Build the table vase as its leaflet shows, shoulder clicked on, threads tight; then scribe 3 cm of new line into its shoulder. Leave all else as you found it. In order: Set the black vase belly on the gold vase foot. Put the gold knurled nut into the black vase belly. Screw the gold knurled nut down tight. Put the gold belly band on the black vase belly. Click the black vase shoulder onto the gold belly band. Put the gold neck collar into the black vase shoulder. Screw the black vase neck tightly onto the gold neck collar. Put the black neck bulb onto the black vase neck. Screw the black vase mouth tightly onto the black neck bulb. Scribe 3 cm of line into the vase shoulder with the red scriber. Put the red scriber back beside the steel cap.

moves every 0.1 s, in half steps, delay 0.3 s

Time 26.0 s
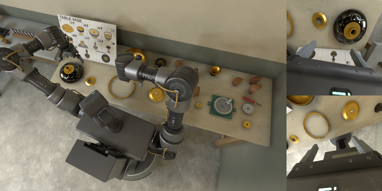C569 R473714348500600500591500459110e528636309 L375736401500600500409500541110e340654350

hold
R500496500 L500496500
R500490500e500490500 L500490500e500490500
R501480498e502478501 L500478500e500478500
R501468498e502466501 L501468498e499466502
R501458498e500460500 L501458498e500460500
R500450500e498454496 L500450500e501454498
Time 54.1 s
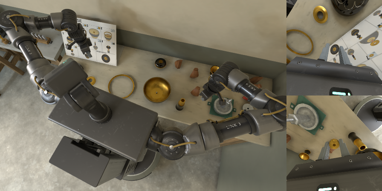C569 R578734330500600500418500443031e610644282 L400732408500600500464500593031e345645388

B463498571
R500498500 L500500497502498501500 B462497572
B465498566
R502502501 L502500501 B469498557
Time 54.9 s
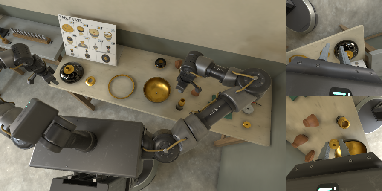C569 R544733344500600501442501419031e590644310 L350732357500600501434500575031e305645320

L505500506497502500500
hold
L497500498500500500500
R498496496 L498500496
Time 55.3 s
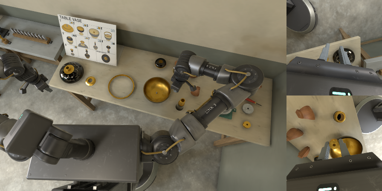C569 R539733345500600501446501416031e587644313 L344732348500600501430499572031e302645309

hold
hold
hold
hold
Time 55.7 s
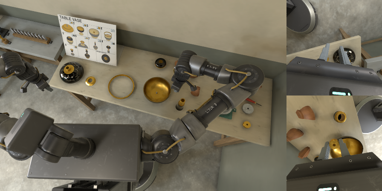C569 R539733345500600501446501416031e587644313 L344732348500600500431500572031e302645310

hold
R497500500500496500500
R493502502500490500500
R483506503500476500500
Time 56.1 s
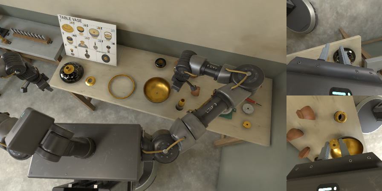C569 R540733345500600500446500416031e587644313 L345732348500600500431500572031e302645310

R472508504500462500500
R460512508500446500500
R452514512500434500500
R449516512500426500500
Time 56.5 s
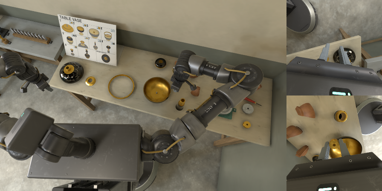C569 R538734345500600500453500412031e586644314 L345732348500600500431500572031e302645310

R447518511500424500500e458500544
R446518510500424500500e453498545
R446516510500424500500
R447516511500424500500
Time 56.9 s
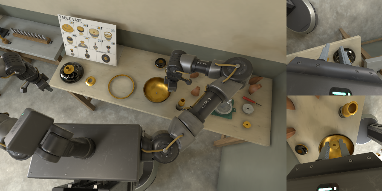C569 R529737347500600500496500400031e579645322 L345732348500600500431500572031e302645310

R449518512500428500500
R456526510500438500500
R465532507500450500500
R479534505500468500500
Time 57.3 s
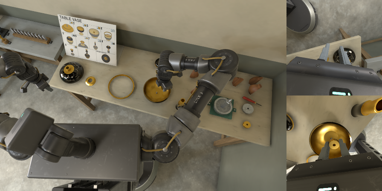C569 R518741350500600500548500412031e569646331 L345732348500600500431500572031e302645310

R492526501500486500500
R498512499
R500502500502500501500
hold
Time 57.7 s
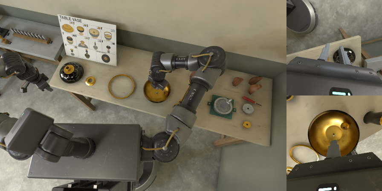C569 R510747351500600500577500436000e562650337 L345732348500600500431500572031e302645310

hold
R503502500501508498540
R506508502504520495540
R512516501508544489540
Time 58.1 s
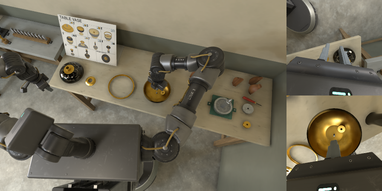C569 R510748351500600500578500437000e562651337 L345732348500600500431500572031e302645310

R517522500513564482539
R521526498514576478500
R522526496513580475500e432494535
R522524496509580474500e425490535
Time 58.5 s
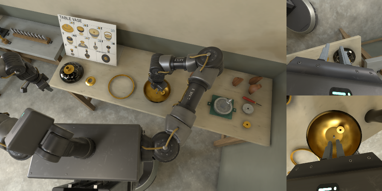C569 R511750352504600503567499426020e560652338 L345732348500600500431500572031e302645310

R522522496506574475500e437502528
R516518495501556481500e454508519
R510510497501534488500e466492512
R506504499501514496500e481490506
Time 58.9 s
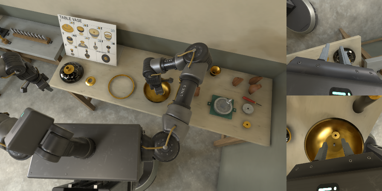C569 R516755351523597504518500402045e548652345 L345732348500600500431500572031e302645310

hold
hold
R500500500500500500500
R500500500
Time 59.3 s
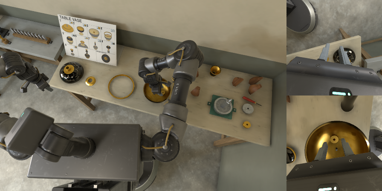C569 R518758351532595497489500401045e541653348 L345732348500600500431500572031e302644310

R500504500
R503508500
R508518499498500499500
R511528498500500497500
R511530498500500497500
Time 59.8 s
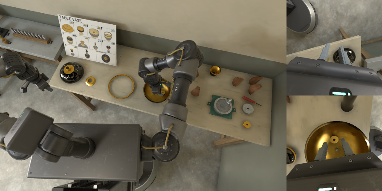C569 R518758351532595497489500401045e541653348 L345732348500600500431500572031e302644310

R508524499
R506516499
hold
R501502498
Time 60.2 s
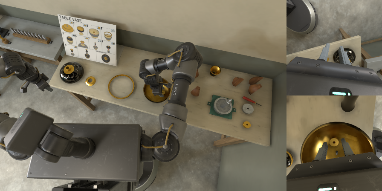C569 R520763350534594496489500401045e541657348 L345732348500600500431500572031e302644310

R500500500
R500500500500500500460
R500500500500500500460
R500500500500500500460
R500500500500500500466
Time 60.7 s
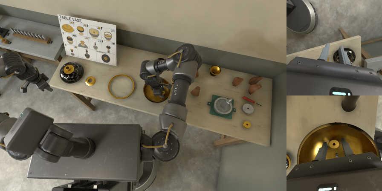C569 R521765350534594496489500401045e541659348 L345732348500600500431500572031e302644310

hold
hold
hold
hold
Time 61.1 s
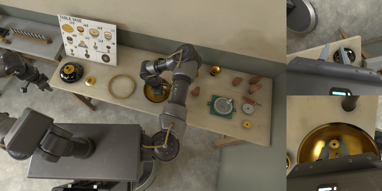C569 R521765350534594496489500401030e541659348 L345732348500600500431500572031e302644310

R498496499
R496488499500498500500
R490476503500490503500
R485466504500480507500
R479464505499458514500
R476464505496436522500
R475466504493424527500
